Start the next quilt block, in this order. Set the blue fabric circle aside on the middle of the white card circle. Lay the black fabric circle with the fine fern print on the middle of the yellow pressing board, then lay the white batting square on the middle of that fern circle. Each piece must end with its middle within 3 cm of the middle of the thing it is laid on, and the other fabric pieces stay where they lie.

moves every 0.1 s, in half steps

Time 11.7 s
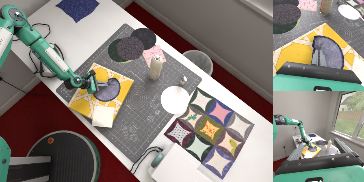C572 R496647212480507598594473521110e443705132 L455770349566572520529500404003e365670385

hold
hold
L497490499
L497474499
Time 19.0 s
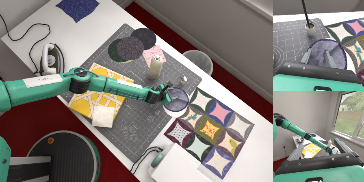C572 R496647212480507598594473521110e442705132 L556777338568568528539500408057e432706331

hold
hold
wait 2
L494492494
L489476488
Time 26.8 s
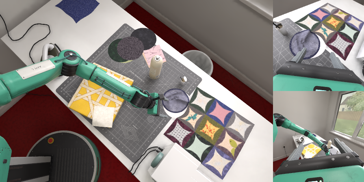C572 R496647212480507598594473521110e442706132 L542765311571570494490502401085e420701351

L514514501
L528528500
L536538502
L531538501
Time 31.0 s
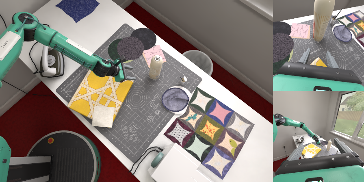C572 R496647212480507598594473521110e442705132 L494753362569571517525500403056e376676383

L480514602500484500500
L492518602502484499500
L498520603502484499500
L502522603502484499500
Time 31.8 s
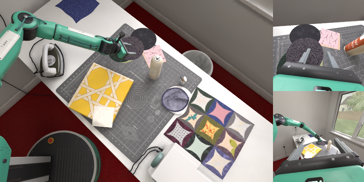C572 R496647212480507598594473521110e442705132 L493762405564570532545500411056e377677383

L500504535500494500500
L499500514
L498498504
hold
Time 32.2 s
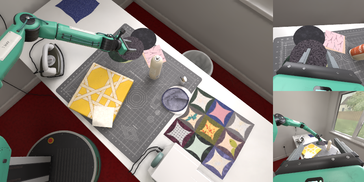C572 R496647212480507598594473521110e442705132 L493763410563570534547500412056e378677382

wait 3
L497498495
hold
L498496497
hold
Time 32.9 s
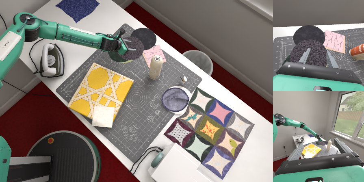C572 R496647212480507598594473521110e442705132 L493763410563570534547500412056e378677382

hold
hold
L502500499504500502500
L508506502507500508500
L517516506513498514500
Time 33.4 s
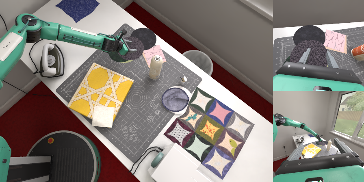C572 R496647212480507598594473521110e442705132 L495765411560571536547505412056e380679381

L525522511516498519500
L527526510517498520500
L522524510517498520500
L517524506513500514500
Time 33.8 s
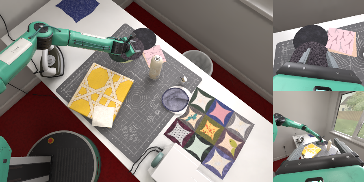C572 R496647212480507598594473521110e442705132 L500771413549574545546522414056e390685376

L512524505507500508500
L506524503
L503520501
L500510500
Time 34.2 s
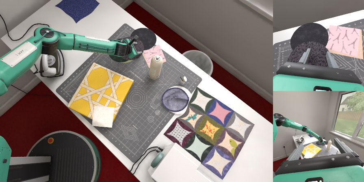C572 R496647212480507598594473521110e442705132 L502776414548575546546524415056e395689373

hold
hold
hold
L503502485
L508502470500500500503
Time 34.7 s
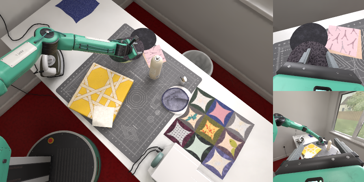C572 R496647212480507598594473521110e442705132 L503776413548574547546524415056e395690373

L515502450500500500503
L519502433
L524502426
L522502427
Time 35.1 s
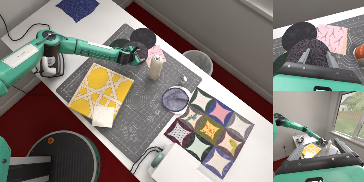C572 R496647212480507598594473521110e442705132 L507776400548574547547523415058e397692371

L519502441
L511502459
L504506479490500494500
L499512491477500488500
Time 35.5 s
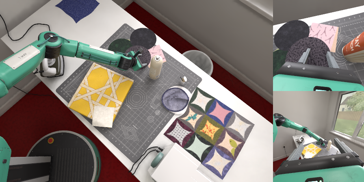C572 R496647212480507598594473521110e442705132 L510776393550575543547518414058e398693369

L496514500471502487500
L496514500473502486500
L496510500483500491500
L496506498495500499460
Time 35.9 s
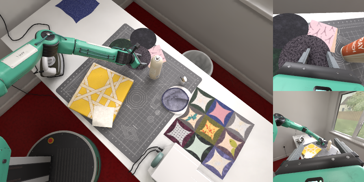C572 R496647212480507598594473521110e442705132 L509778394557576531548500412058e395692371

L498504497498500501490
L498504497500500500490
L496504498500500500490
L495504499501500502490
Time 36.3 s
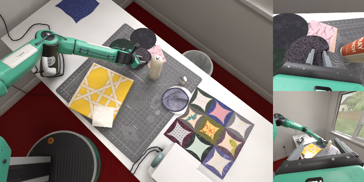C572 R496647212480507598594473521110e442705132 L509778393557576531548500412024e395692371

L496504498499500503490
L496504498498500501490
L498504497500500500490
L496504498500500500492
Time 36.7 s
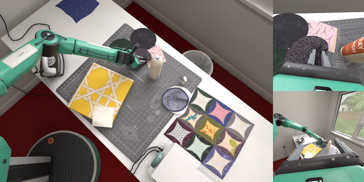C572 R496647212480507598594473521110e443705132 L509778393557576531548500412025e395692371

L496504498498500501490
L497504499499500503492
L497504499501500502495
L498504497500500500500
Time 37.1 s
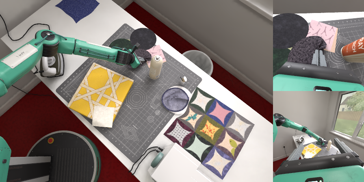C572 R496647212480507598594473521110e442705132 L509778394557576531548500412003e395692371

hold
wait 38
L496494500
L493480504
L491452512
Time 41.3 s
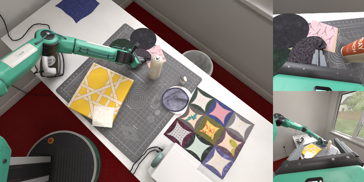C572 R496647212480507598594473521110e442705132 L509777394556577531548500412003e395691372

L488430519501500497500
L486418520
L486416520
L487412521502500499500
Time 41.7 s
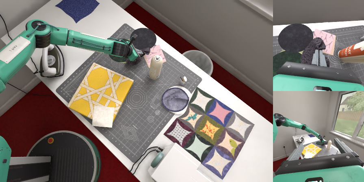C572 R496647212480507598594473521110e442705132 L506761399557576531548500412003e389682378

L486412524
L485414522
L486420520
L491442512
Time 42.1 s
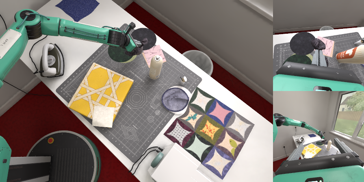C572 R496647212480507598594473521110e442705132 L504743404558575532548500412003e383672383

L495462507
L497482502
hold
hold
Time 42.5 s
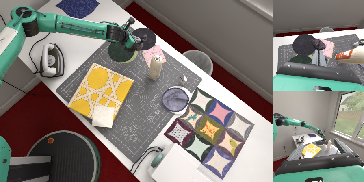C572 R496647212480507598594473521110e442705132 L503739405558575531548500412003e382670384

hold
hold
hold
hold
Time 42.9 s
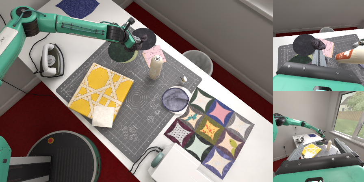C572 R496647212480507598594473521110e442705132 L503739405558575531548500412003e382670384

hold
L487496494500502500500
L472496488500504500500
L448496479500508500500
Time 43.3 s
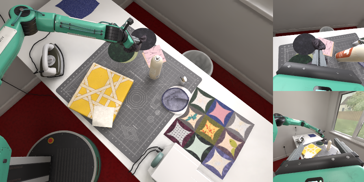C572 R496647212480507598594473521110e442705132 L501739404558576531546500411003e379668384

L426496469500510500500
L411496462500512500500
L404498459500514500500
L401498458498516501500
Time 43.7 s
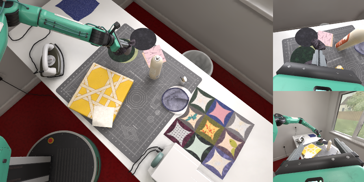C572 R496647212480507598594473521110e442705132 L483739397560575526539501408003e366655387

L400498459498516501500
L399498457500514500500
L399498457500514500500
L399498457498516501500
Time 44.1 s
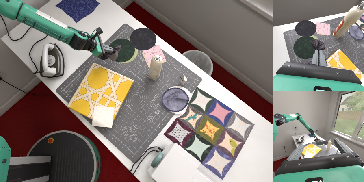C572 R496647212480507598594473521110e442705132 L462739388563575519529501404003e356638387

L400498456498516501500
L411504446500514500500
L426512432499514498500
L461524416497512499500
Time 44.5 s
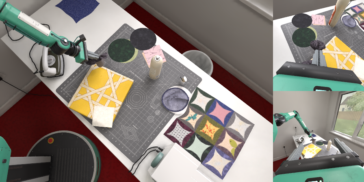C572 R496647212480507598594473521110e443705132 L444740377565575512518500402003e346630385

L493534409500508500500
L513540407
L518538411500502500500
L519538413
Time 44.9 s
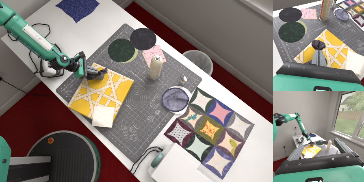C572 R497647212480507598594473521110e443705132 L445748358565575509514500401003e353640387

L517538414
L513540419
L510542422
L508542430
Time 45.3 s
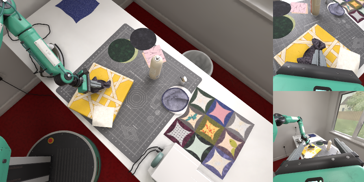C572 R496647212480507598594473521110e443705132 L448757341565575509514500401003e364655388

L507542440
L501542467
L498542492e526528494
L496538505
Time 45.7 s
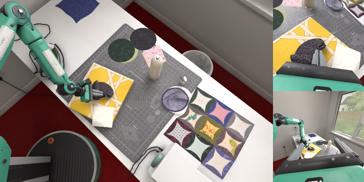C572 R496647212480507598594473521110e443705132 L449767333565575509514500401003e371666386

L499526505
L497516502
hold
L497504499
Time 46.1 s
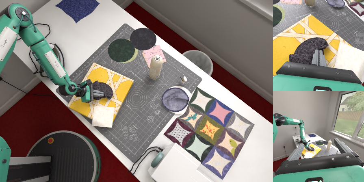C572 R496647212480507598594473521110e443705132 L449770334566575509514500401003e373667385

hold
L497504499499500503517
L499504491
L501504481501500502537
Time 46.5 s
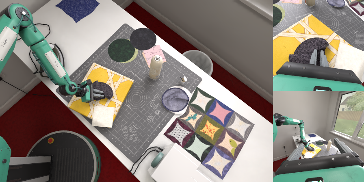C572 R496647212480507598594473521110e443706132 L449770333565575509514500401019e373667385

L502502476
L500502477501500502521
L501502474
L502502476
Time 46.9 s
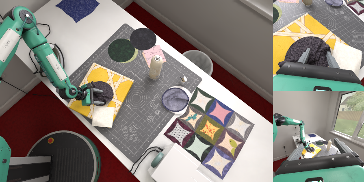C572 R496647212480507598594473521110e443705132 L450770329565575510514500401059e375670385

L501502481
hold
hold
hold
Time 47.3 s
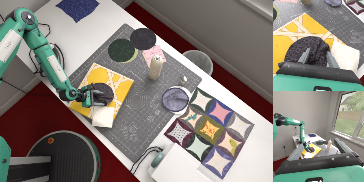C572 R496647212480507598594473521110e443705132 L450770327565575510514500401059e376671384

L497492495
L494476494499500498500
L492452493500500496500
L486436485501500495484
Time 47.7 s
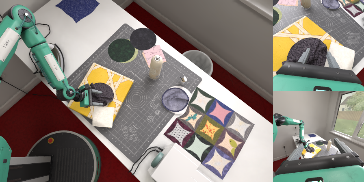C572 R496647212480507598594473521110e443706132 L449764326566574509514500401060e374669385

L479442456501492495500
L474460432501486497472
L474476420500484500500
L477486425501484502495
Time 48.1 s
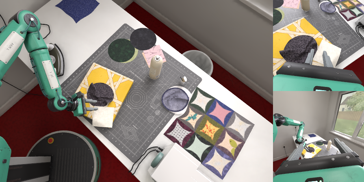C572 R496647212480507598594473521110e443705132 L444756312566573516523500403025e378674383

L483494443500488500500
L489496465500494500500
L493496483
L496498493500498500500
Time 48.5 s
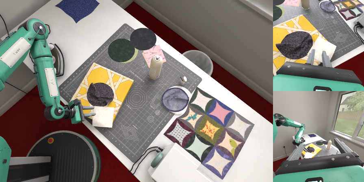C572 R496647212480507598594473521110e443705132 L442755306565574519528500404026e383683379

hold
hold
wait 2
L498498501
hold
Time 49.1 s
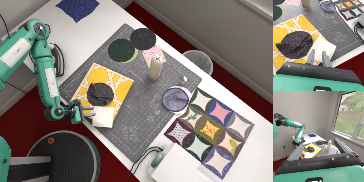C572 R496647212480507598594473521110e443705132 L442755306565574519528500404026e383683379

hold
L499500498
hold
hold
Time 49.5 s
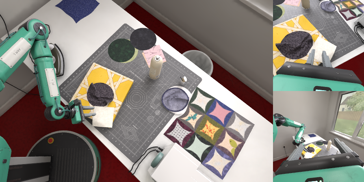C572 R496647212480507598594473521110e443705132 L442756306565574519528500404026e383683379

L505508501
L516518504
L530534508
L537546511
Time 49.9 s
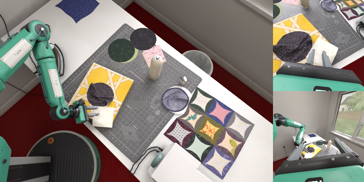C572 R496647212480507598594473521110e443705132 L447761307565574519528500404026e385684378

L530548508
L519540505e517512490
L510530501
L504524500
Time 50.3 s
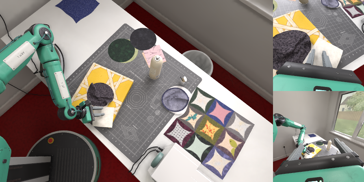C572 R496647212480507598594473521110e443705132 L452770308565574519528500404026e388687376

hold
L497508499
L497508499500500500500
hold
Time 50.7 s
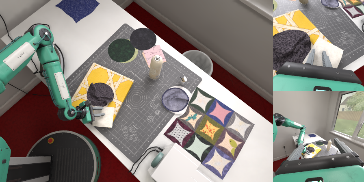C572 R496647212480507598594473521110e442705132 L452770308566573519528500404026e388688376

hold
L498508501499502503490
L498506501499502503490
L498506501501500502490
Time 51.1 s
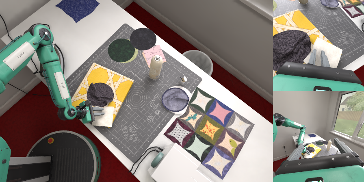C572 R496647212480507598594473521110e443705132 L452770308566573519528500404017e388688376

L497506499501500502492
L497506499498500501492
hold
L498506501501500502495
